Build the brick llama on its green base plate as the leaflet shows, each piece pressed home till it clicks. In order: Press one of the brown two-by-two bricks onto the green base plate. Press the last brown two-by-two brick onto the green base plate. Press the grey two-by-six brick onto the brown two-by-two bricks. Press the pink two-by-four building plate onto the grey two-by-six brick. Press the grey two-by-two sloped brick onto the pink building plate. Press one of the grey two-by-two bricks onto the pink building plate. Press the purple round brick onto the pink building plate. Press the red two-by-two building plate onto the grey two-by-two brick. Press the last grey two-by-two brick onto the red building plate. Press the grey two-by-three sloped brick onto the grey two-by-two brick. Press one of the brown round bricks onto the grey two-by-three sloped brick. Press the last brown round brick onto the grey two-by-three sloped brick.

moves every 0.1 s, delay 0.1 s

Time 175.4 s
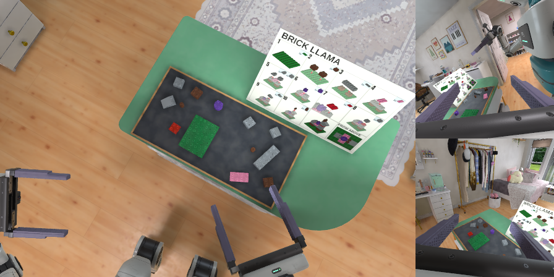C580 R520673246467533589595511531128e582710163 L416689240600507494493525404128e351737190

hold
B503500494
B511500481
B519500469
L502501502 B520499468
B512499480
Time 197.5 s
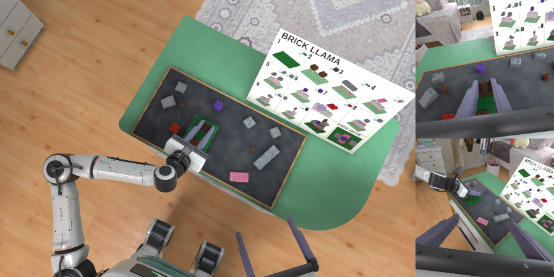C580 R537707227478561576596500528128e593727158 L499757306542558570586500449030e396721265

L495506504
L499502501500499500500
hold
hold
L500503499
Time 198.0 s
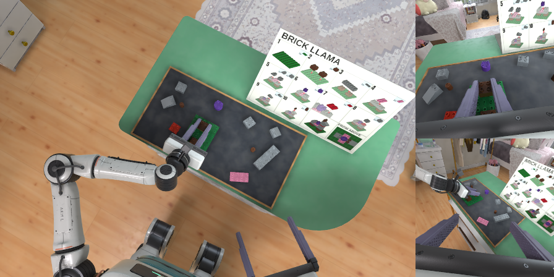C580 R537707227478561576596500528128e593727158 L497759307539558572588501452030e396723265

L500506499
L500507500
L500506500
L500506500
L500508500499500500500
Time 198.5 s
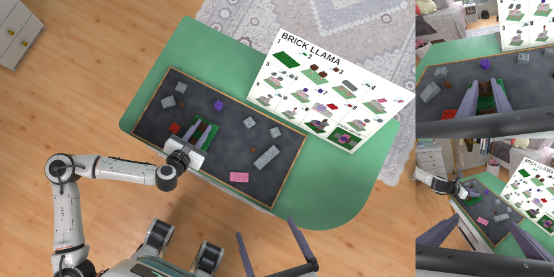C580 R537707227478561576596500528128e592727158 L497761307539557572587501452030e396724265

L500511500498500501500
L500512500497500501500
hold
hold
L500505500499500501500
L500502500500500500511
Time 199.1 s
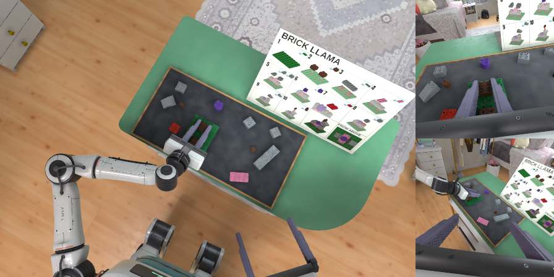C580 R537707226478561576596500528128e593727158 L497762307539557572587501452030e396725265

L500501500
hold
L500499500
hold
hold
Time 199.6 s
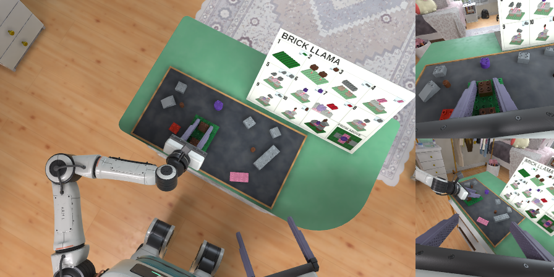C580 R537707227478561576596500528128e593727158 L497762307539557572587501452041e396725265

hold
L500495500
L501489499e501490499
L509484496500501500500
L519481492500503500505
L531482485500506500500
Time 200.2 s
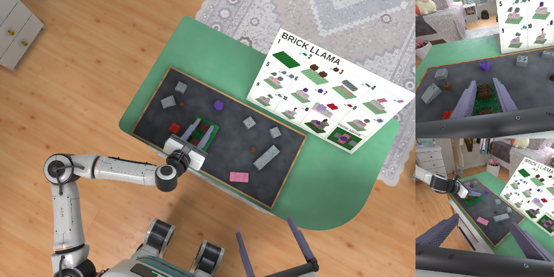C580 R537707227478561576596500528128e592727159 L498758306540557572587501451041e397722265

L541487480500507500500
L548492478500508500500
L549496477500509500500e537495498
L549498477500509499500e537495496
L549500477500509499500
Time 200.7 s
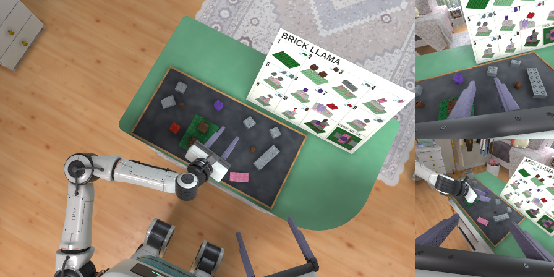C580 R537707227478562576596500528128e592727159 L521752296549558565580501440046e414718265

L548504477500509500500
L547505478500508500500
L541506480500507499500
L532508484500506499500
L520508491500504499500
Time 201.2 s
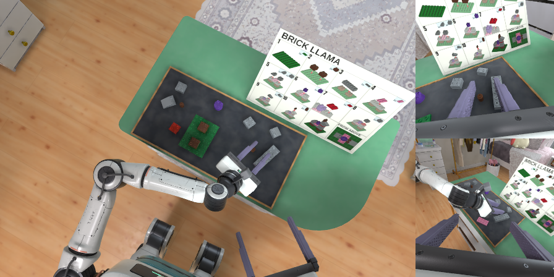C580 R537707227478561576596500528128e593727158 L548754282559558556569500428046e436720260

L511508495
L504505498501501500500
hold
hold
hold
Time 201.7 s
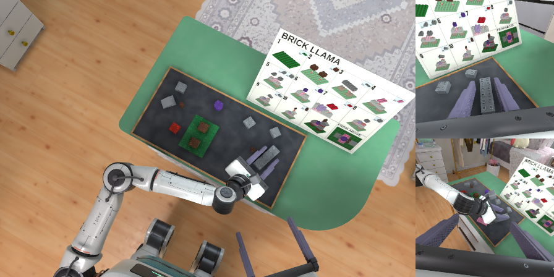C580 R537707227478561576596500528128e593727158 L553757280561557555567501426046e438721259

hold
L500507500
L500514500
L500516500499500500500
L500513500499500500460
L500508500500500500460
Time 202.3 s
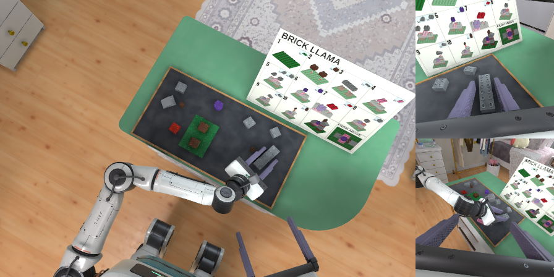C580 R537707227478561576596500528128e593727158 L553761280561558554567500425046e438724259

L500505500500500500460
L500502500
L500501500500500500469
hold
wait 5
L499495500e499495500
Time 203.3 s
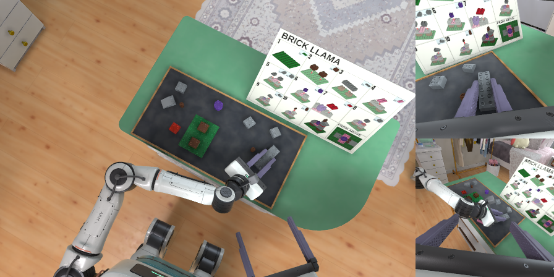C580 R537707227478561576596500528128e593727158 L553764280561558554567500425030e438725259

L498489501e498490500
L490481504500498500500
L479477507500496500500
L466478510500495500500
L456482514500493500500
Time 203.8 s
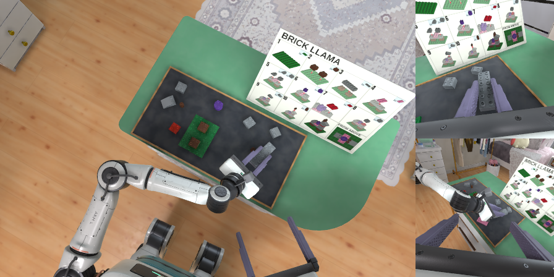C580 R537707227477561576596500528128e592727158 L546755282559557557570500428030e434720260

L451487516500492500500
L449491517500491500500
L448495517500491501500e461495505
L448498517500491501500e461496503
L448500517499492501500e461500501
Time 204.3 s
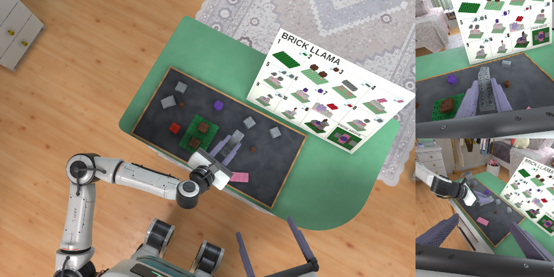C580 R537707227477561576596500528128e593727158 L518750291550557565579500439030e414717265

L450503517499492500500e461501499
L456505515500492500500
L465507512500494501500
L477509507500496501500
L488508504
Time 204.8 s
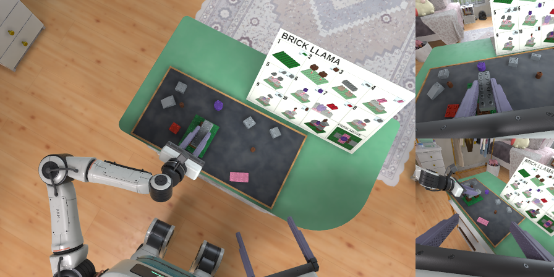C580 R537707227477561576596500528128e593727158 L495752299541558571587500450030e395718264

L496505502500499500500
L499502501
hold
hold
L500503500
L500506500
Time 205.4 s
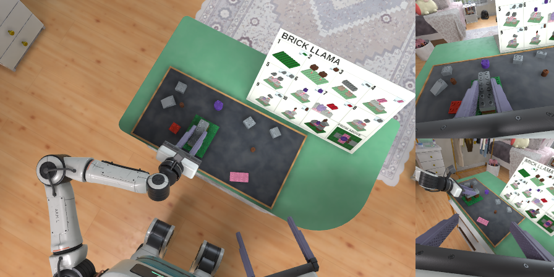C580 R537707227478561576596500528128e593727158 L493754300540558571587500451030e392720264

L500507500
L500506500
L500508499
L500510499499500501500
L500513500497500502500
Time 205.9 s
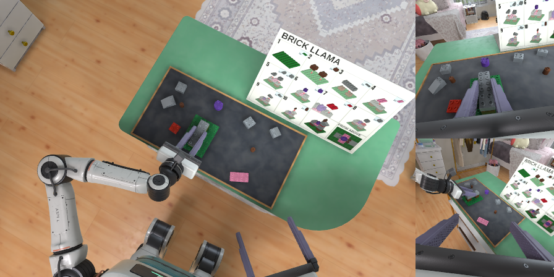C580 R537707226478561576596500528128e593727158 L493757300540557572587500451030e392722264

L499515500
L499517500496500502500
L499519499496500503500
hold
hold
L499510499498500501500
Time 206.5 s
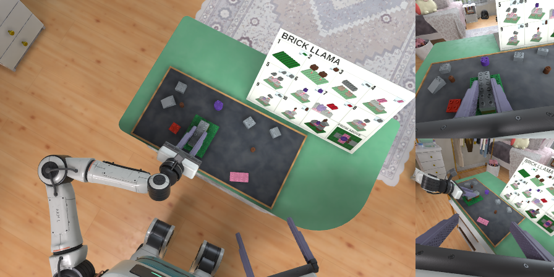C580 R537707226478561576596500528128e593727158 L493757300540558571587500451030e392722265

L500502499500500500511e501496499
L500501499
hold
L500500500
hold
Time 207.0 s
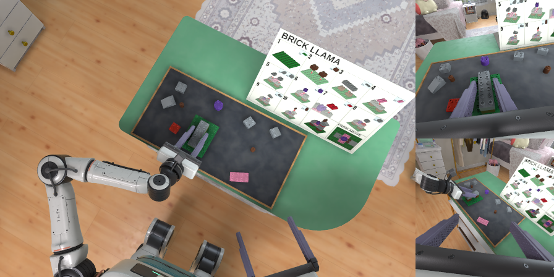C580 R537707227478561576596500528128e592727159 L493758300540558571587500451041e392721264

hold
hold
L500495500
L499489500
L497479501500501500500
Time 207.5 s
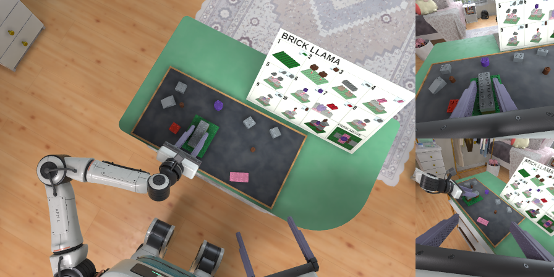C580 R537707227478561576596500528128e592727159 L493756300540558571587500451041e392721264

L493471503
L484465507499503500500
L475463511499505501500
L467467513499506501500
L462473515499507500500e458498483
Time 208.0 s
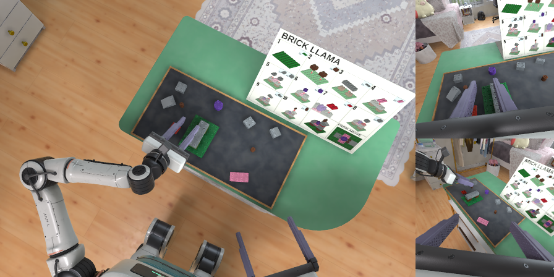C580 R537707227477561576596500528128e592727159 L484738304543559568584500446041e384715261

L459480517499508500500e457502480
L457484518499509501500
L457489518499509501500
L457493518499508501500
L461498516499507501500
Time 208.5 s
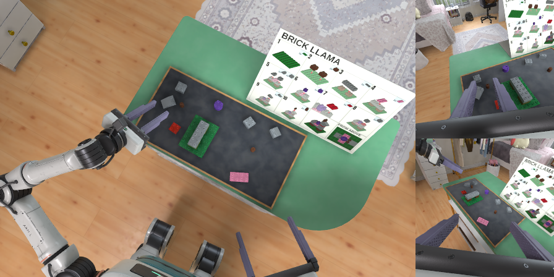C580 R537707227477561576596500528128e593727158 L461729313553560559575499434041e362717251

L469502513500506501500
L480505508500504501500
L489506504500502501500
L496504502
hold
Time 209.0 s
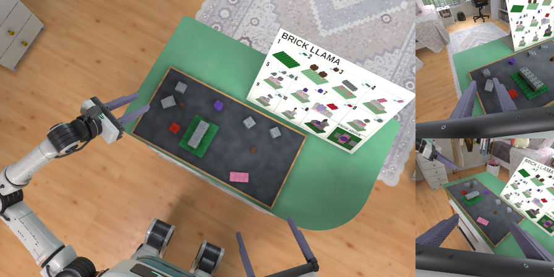C580 R537707227478561576596500528128e593727158 L449730318557561554569500427041e353722245

hold
hold
R500501501
R499502504499501500500
R498506510499503500500e498497505
R497510517498505501500e499497504
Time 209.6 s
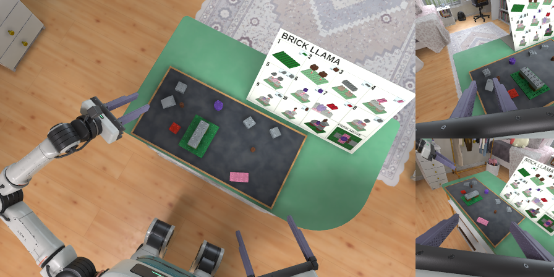C580 R536709229479562575597501526128e592726159 L449731318557561555569500428041e353722245

R496513522498506502500e498497506
R494517527498508502500e497496509
R493522531498509502500e497497510
R493525532499510501500e496495511
R493529532500510500500e496494510
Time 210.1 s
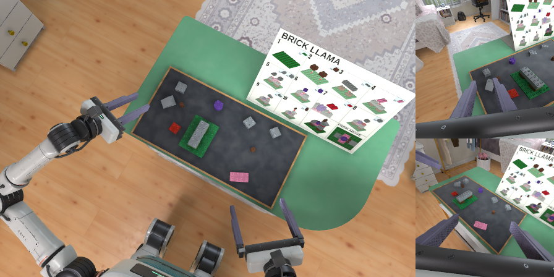C580 R534718242487565575599505513128e591725163 L449731318557561555569500428041e353722245

R491531530500509500500e496494510
R492533528500508499500e496496511
R493532525501507498500e496495510
R492531521502505498500e496494508
R493529517502504499500e496495507
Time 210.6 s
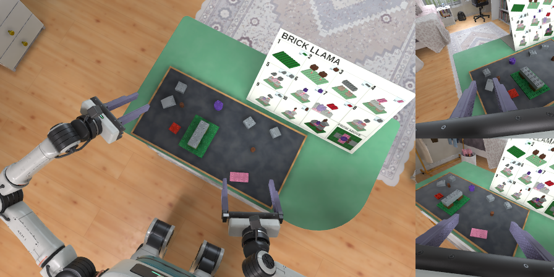C580 R530735258501565576600502497128e588721170 L449731319557561555569500428041e353722245

R494526513501503499500e497495506
R496520509501502498500e497497506
R497515506e498499504
R498510503e499498501
R499504501501500500500
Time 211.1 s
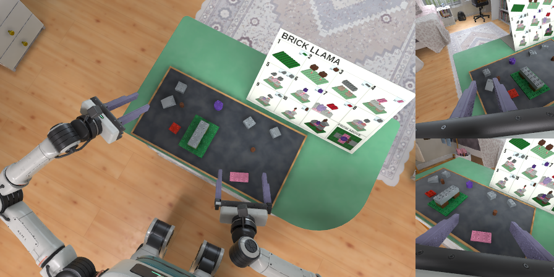C580 R527747264506563577600500493128e586719174 L449731319557561555569500428041e353722245

hold
hold
R500516500499500500460
R500532500499500500460
R500534500500499500460
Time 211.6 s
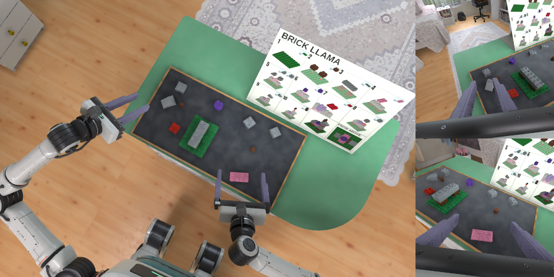C580 R527752264506563577600500493127e587720174 L449731318557561555569500428041e353722245

R500527500500499500461
R500521500
R500515500
R500509500
R500504500
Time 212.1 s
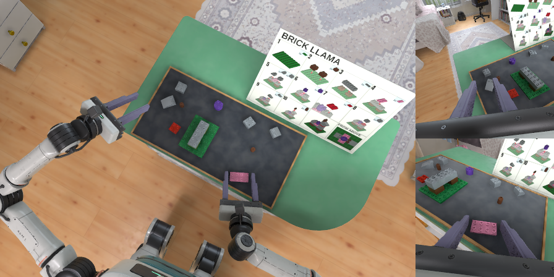C580 R527765264505563577600500493078e588729173 L449731318557561554569500428041e353722245

R500501500
hold
R500500500500500500460
R500500500500500500460
R500500500500500500460
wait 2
R500500500500500500490
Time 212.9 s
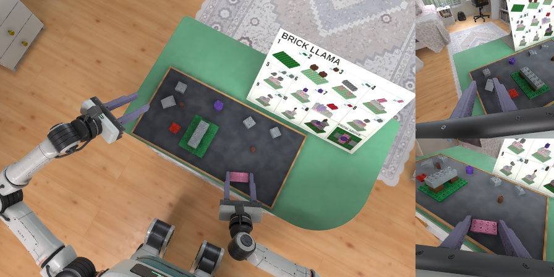C580 R527765264505563577600500493063e588729173 L449731318557561555569500428041e353722245

R500500500500500500490
R500500500500500500490
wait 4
R500495500
R499490501
R496482504500502500500e495486509
R491477509500504500500
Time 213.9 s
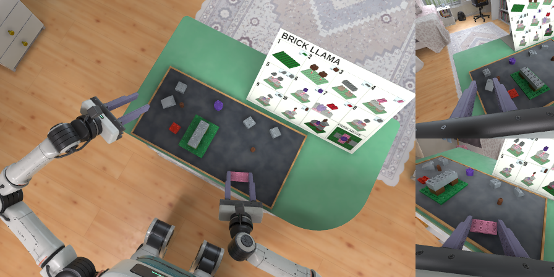C580 R527762264505563577600500493063e587728173 L449731318557561555569500428041e353722245

R483475518499506500500
R476476525500509500500
R471481529501511500500
R469486531501511500500
R469490533500511500500
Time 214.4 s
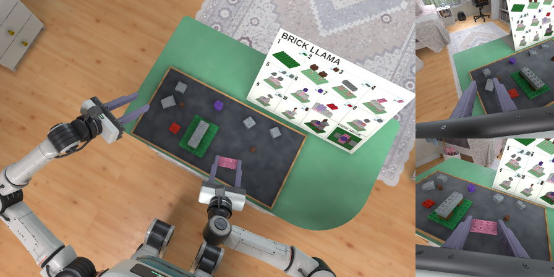C580 R515750277517564575597500477063e573718192 L449731318557561555569500428041e353722245

R468493533501511500500e448487534
R468496532501511499500
R469499531501511500500
R473502527501509500500
R479505521501507500500
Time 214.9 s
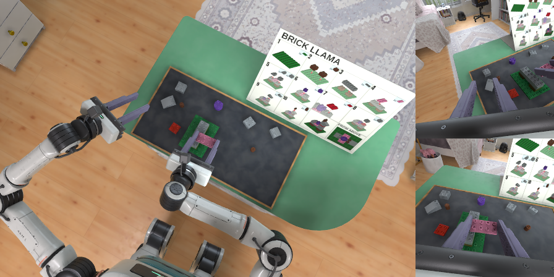C580 R498748294534564569590500456063e544713211 L449731319557562555569500428041e353722245

R487506514501504500500
R494507508501502500500
R498504503
hold
hold
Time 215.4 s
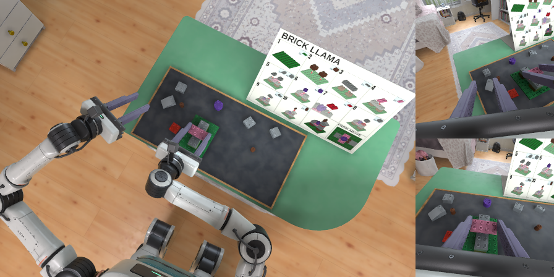C580 R493750300538563567587500451063e531714215 L449731318557561555569500428041e353722245

hold
R500504501
R500507501
R500508500
R500506500
R500506500499500501500
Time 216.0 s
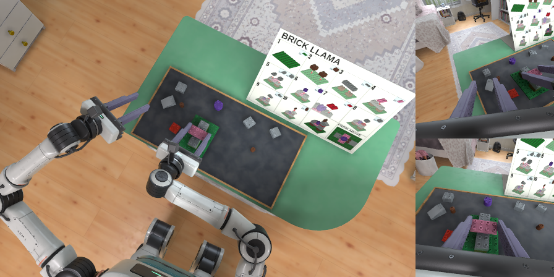C580 R493753300538563568587500451063e531715215 L449731318557561554569500428041e353722245

R500507500
R500509500498500500500
R500510500
R500508500498500501500
hold
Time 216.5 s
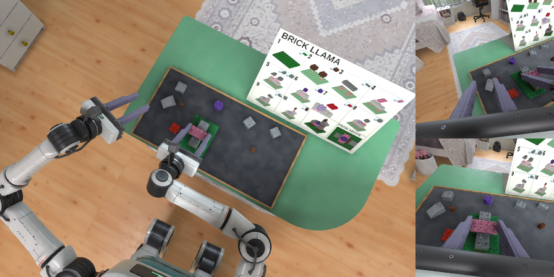C580 R493754300538564567587500451063e531716215 L449730318557561555569500428041e353722245

hold
R500504500
R500501500499500500510
R500500500500500500500
hold
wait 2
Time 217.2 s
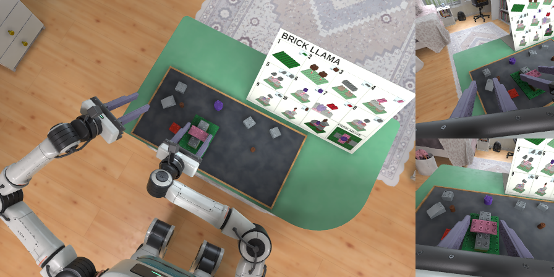C580 R493754300538563567587500451073e531716215 L449731318557561554569500428041e353722245

hold
R502495500
R506489501500501500500
R518485501500505500500
R532484502501509500473
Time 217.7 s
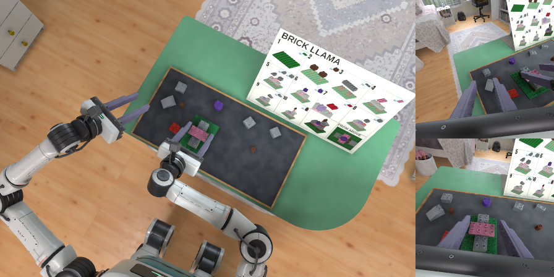C580 R495751300539564567586500450073e532715215 L449731318557561555569500428041e353722245

R546487503501512499500
R554492502501514499500
R558498503502515499500
R558501503502516498500
R558504503501516498500
